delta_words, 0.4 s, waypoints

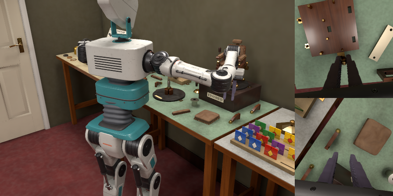R 424 628 1415, -1 100 0, -91 -1 43, 32. L -179 694 2020, 0 100 0, 62 0 -79, 14. Base. Camera 753, -1 40 92, 100 4 0

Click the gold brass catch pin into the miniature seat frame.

R right 32 down 61 near 31 cw 24 L right 0 close 14 B500500500
